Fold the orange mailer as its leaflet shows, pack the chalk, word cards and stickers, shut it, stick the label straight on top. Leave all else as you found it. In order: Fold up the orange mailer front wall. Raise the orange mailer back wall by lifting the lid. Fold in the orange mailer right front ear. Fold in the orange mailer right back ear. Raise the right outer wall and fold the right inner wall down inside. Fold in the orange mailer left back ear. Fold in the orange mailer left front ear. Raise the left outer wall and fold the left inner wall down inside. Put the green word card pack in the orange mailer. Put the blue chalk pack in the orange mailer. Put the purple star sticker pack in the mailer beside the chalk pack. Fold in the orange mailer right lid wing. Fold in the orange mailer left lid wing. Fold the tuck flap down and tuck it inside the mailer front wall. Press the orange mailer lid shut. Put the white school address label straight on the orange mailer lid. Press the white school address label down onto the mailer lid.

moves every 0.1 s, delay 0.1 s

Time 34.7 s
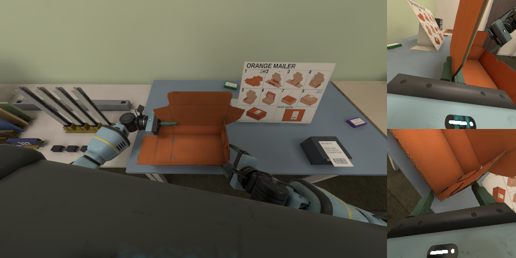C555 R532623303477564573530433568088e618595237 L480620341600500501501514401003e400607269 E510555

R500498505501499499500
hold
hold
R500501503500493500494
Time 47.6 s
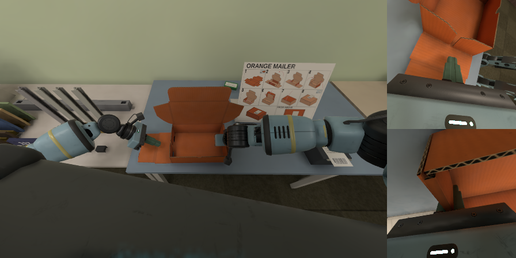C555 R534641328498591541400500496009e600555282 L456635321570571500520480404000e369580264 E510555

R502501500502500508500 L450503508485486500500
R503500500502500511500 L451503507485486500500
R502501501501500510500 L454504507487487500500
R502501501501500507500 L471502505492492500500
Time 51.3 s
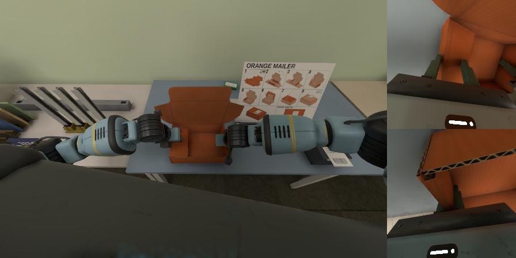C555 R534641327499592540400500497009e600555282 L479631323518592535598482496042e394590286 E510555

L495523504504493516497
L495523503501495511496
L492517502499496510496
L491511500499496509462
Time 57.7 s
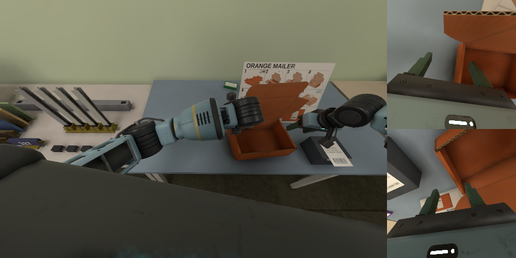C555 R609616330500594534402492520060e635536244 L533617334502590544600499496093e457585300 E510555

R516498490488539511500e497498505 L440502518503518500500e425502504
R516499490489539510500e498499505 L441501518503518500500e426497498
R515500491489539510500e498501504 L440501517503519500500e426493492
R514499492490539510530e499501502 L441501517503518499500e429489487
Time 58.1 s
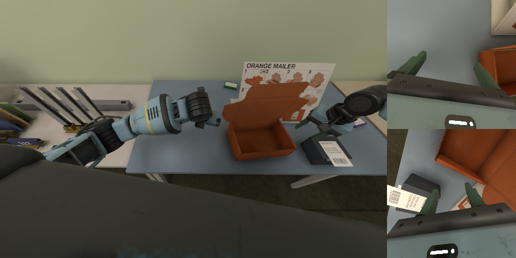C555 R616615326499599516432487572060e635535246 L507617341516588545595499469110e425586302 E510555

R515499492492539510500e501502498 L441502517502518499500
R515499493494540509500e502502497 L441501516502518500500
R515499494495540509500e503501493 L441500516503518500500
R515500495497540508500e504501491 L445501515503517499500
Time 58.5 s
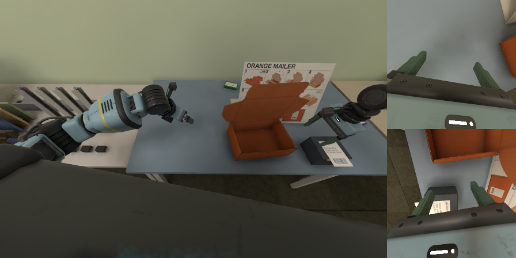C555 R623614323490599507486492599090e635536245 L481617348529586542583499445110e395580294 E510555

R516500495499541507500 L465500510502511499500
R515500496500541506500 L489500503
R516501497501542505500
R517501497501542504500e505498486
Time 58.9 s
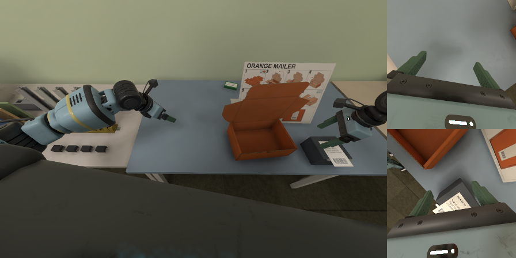C555 R629614321485598512546496589090e638537240 L466617352537584539573500432110e382574287 E510555

R517500497502541504500
R516500497503541503500
R517501496502542503500e505507483
R517501497502539503500e503504487
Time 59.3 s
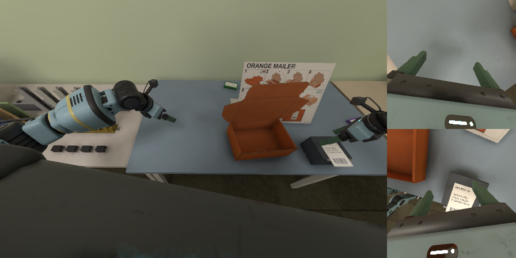C555 R637614319491597523589498545090e640536233 L466617352537584539573500432110e382574287 E510555

R511502498501525502500e502503492
Re500498498
hold
hold
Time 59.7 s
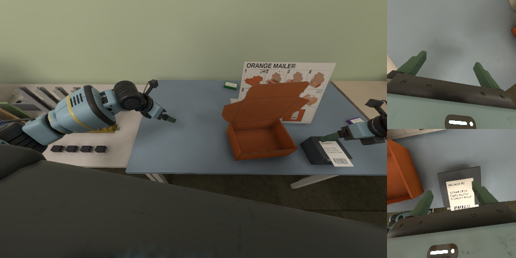C555 R641615318497596527600500509090e641538230 L466618352536585539573500432110e382574287 E510555

R500502499500500500500
R500500500
hold
L500499500
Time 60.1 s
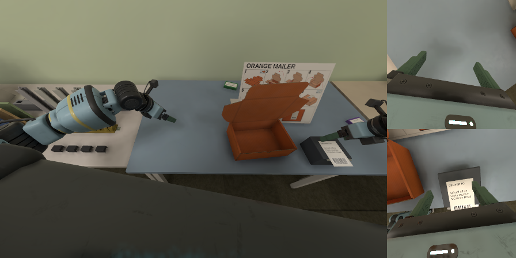C555 R641615319497596528600500509090e641538230 L466618352536584539573500432110e382574287 E510555

hold
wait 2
B501499500
B503496501
B506493503
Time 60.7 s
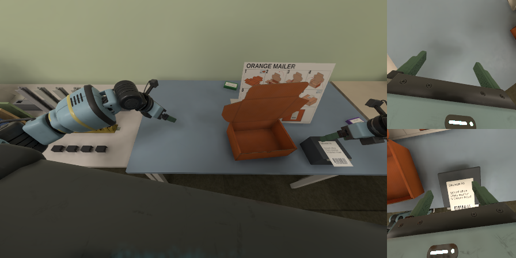C555 R641615319497596528600500509090e641538230 L466617352536584539573500432110e382574287 E510555

B509489504
B512484505
B515481506
B518478507
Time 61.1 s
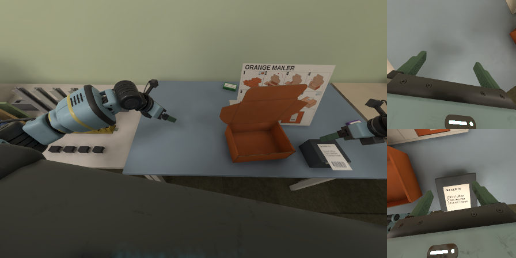C555 R641615319498596528600500509090e641538230 L466617352537584539573500432110e383574287 E510555

B521474507
B524472508
B526470510
B527467511
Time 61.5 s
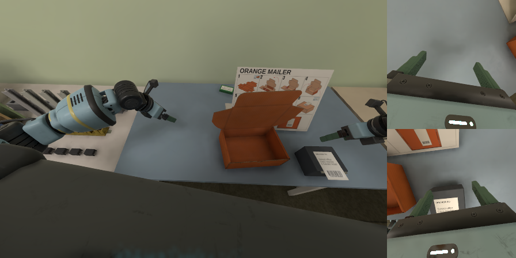C555 R641615319497596528600500509090e641538230 L466617352537584539573500432110e382574288 E510555

B529465511
B530463511
B531462512
B531462512
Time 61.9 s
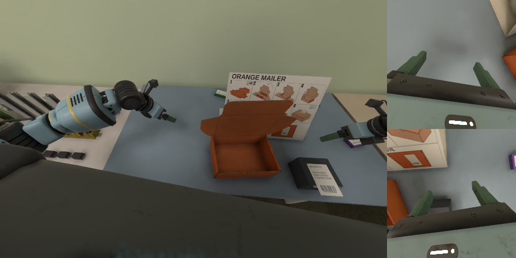C555 R641615319497596528600500509090e641538230 L466617352536584539573500432110e382574288 E510555

B532462512
B532462512
B531462512
B530463512
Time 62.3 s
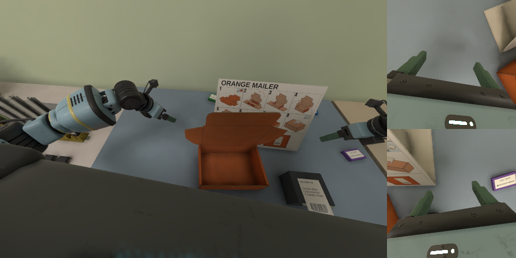C555 R641615319497596528600500509090e641538230 L466617352536584539573500432110e382574288 E510555

B530464511
B528466510
B527468510
B524471510
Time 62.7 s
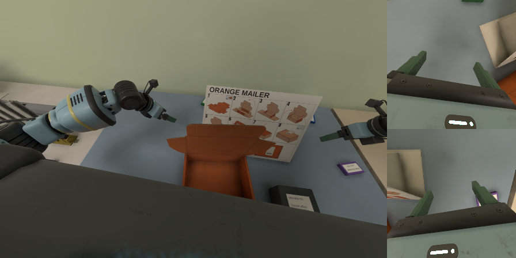C555 R641615319497596528600500509090e641538230 L466617352536584539573500432110e382574287 E510555

B522473508
B520476507
B517479506
B514483506
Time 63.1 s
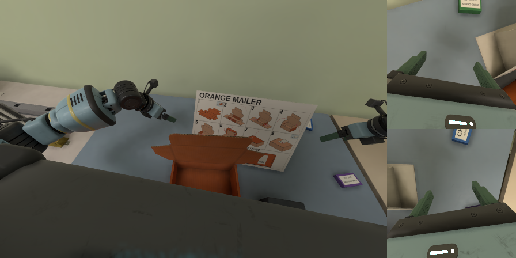C555 R641615319497596528600500509090e640538230 L466617352536584539573500432110e382574287 E510555

B511487505
B507491503
B504495501
R499499499
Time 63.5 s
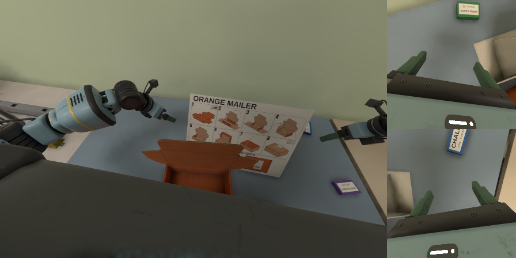C555 R641615319497596528600500509090e640538230 L466618352536584539573500432110e382574287 E510555

hold
hold
hold
hold
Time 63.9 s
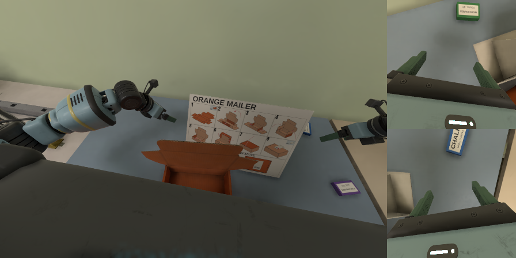C555 R641615319497596528600500509090e641538230 L466618352536584539573500432110e382574287 E510555

R506512523504511499500 L512506515
R512523545509522498500 L524511530500500499500
R515529556511526497500 L530515537500499499500
R516528555511527497500e478512551 L530513536501499499500
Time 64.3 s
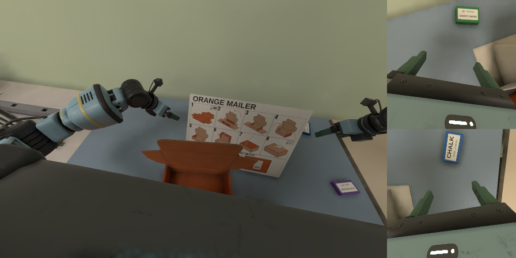C555 R643620328503594533600499493090e639540238 L471620359537584539573500432110e389577292 E510555

R515526553511527497500 L529513534
R514523550511525497500 L529513533
R508516531507516498500 L532515531
R503506512 L535516529501499499500
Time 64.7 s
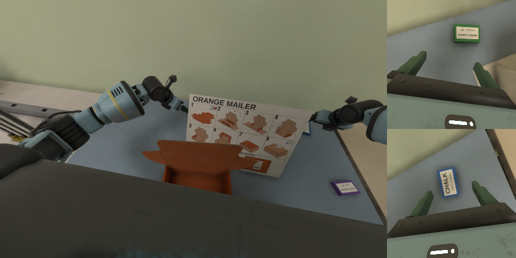C555 R649631350521588542590499456090e627547259 L484626374537584540574500432110e406580300 E510555

L537517524
L536518517500500500500
L523512510
L508505504
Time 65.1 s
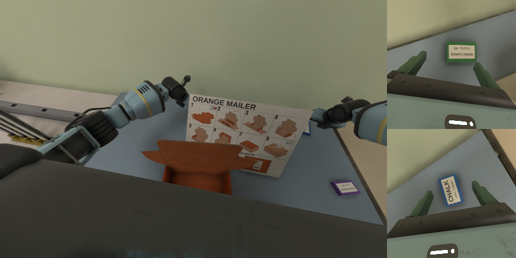C555 R650633353524587543587500451090e625549262 L499633384538583541574500433110e426581305 E510555

hold
hold
hold
hold
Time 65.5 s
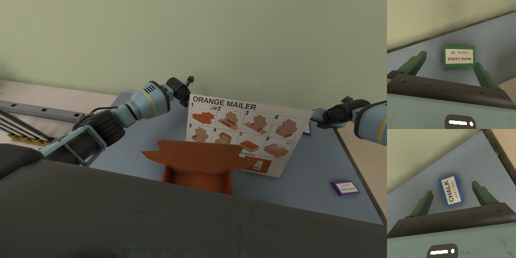C555 R650633353524587544587500451090e625549262 L501634385537583541574500433110e429581305 E510555

hold
R501500500
hold
hold
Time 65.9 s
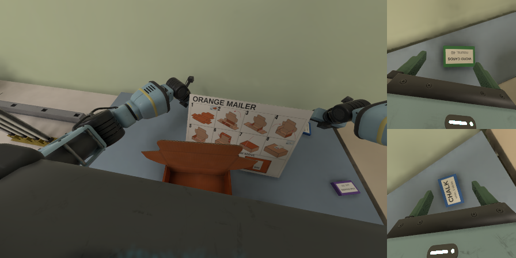C555 R650633353524587543587500451090e625549262 L501634385537583541574500433110e429581305 E510555

hold
R496508502500498500488 L515507500500499500500
R494516503500496500484 L527514500500498500500
R496519502 L523517499500498500500
R499516500500499500497 L508516500
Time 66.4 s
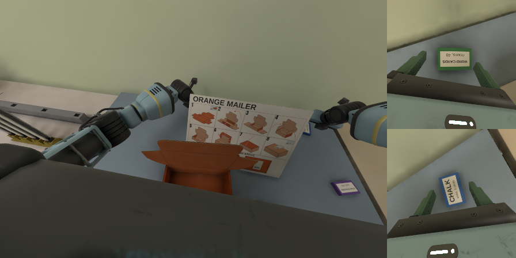C555 R649636354523587544589500454074e624552263 L507637385537583541575500433110e436582305 E510555

R499514500 L500516500
R499513500 L499515500
R500509500 L501509500
hold
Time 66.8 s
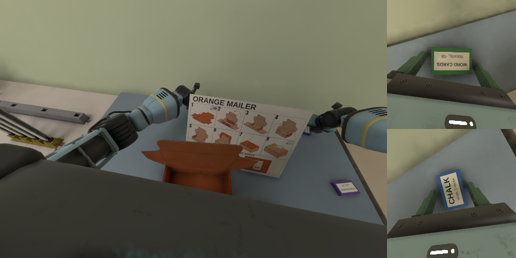C555 R648643354523587544589500455071e622556264 L509644385536583542575500434110e440583304 E510555

hold
R499500500500500500481 L500501500500500499477
hold
hold
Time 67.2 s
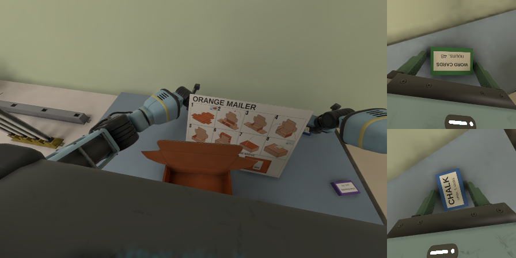C555 R648643354523587544589500455066e621557264 L508644386536583543576501435108e440584304 E510555

hold
hold
R501500500500500500496
L501501499499501500490
hold
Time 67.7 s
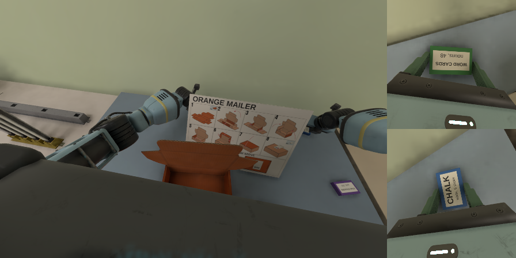C555 R648643354523587544589500455055e622557264 L508644386536583543576501435094e440584304 E510555

hold
L500501500
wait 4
R499500501
hold
hold
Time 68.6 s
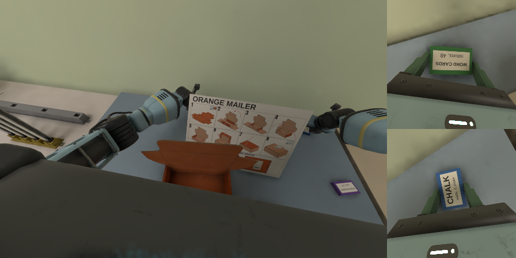C555 R648643354523587544589500455055e621557264 L508644385537583542575501434094e440584304 E510555

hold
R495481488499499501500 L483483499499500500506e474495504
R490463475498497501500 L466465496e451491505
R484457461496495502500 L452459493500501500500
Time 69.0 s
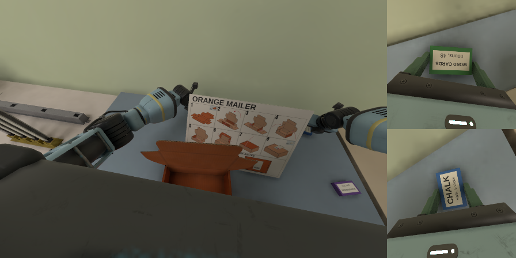C555 R647638350522587544590500456055e623553261 L503640384536583542575500434094e436583304 E510555

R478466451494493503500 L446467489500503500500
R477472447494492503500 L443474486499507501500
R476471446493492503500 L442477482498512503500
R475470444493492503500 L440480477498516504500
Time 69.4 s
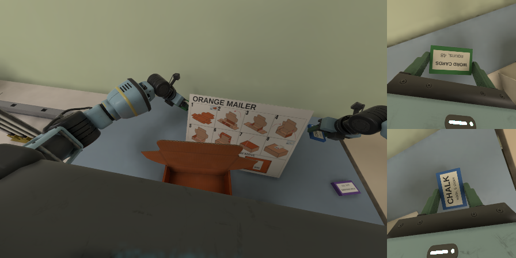C555 R639624330515591539594500465055e637541242 L481627379538584538570500429090e411579302 E510555

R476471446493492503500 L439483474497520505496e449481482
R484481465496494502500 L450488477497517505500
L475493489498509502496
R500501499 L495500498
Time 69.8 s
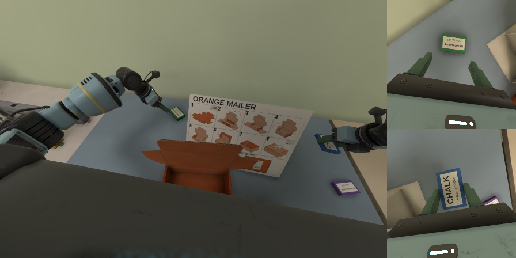C555 R631614313509594534597500474055e642539223 L460621370540588526552502415085e391573296 E510555

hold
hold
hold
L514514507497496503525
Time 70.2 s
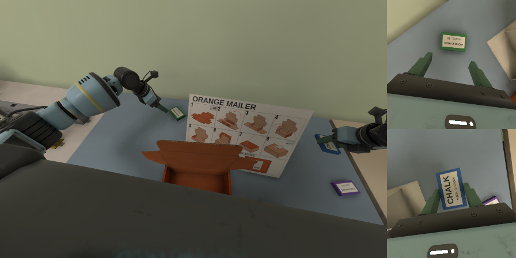C555 R631614313509594533597500474055e642539222 L459621370541588525551501414085e390572295 E510555

L529529515495492507500
L537536519494491508500
L533534517494491508500
L520530510496494505500
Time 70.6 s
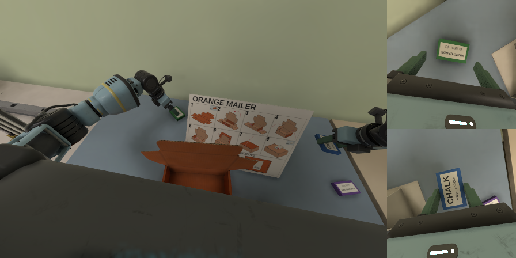C555 R631614313509594533597500474055e642539222 L470632376531593522560500420110e404575301 E510555

L507525503
L499523500
L499521500
L500512500
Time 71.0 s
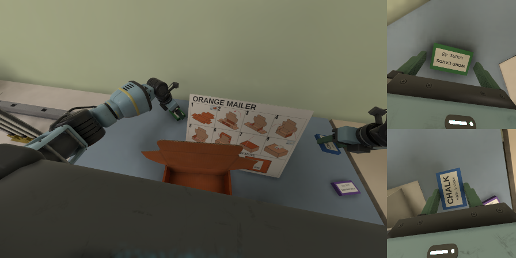C555 R631614313509594534597500474055e642539222 L474643378527594521563500422110e415579304 E510555

L501504500
hold
L500500500500500500476
hold
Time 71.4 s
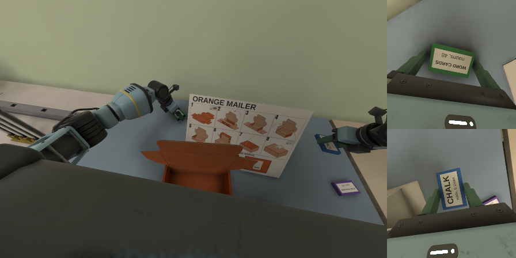C555 R631614313509594534597500474055e642539222 L474645378527594521563500422108e416580303 E510555

hold
hold
L499500500
L499500500500500500495
hold
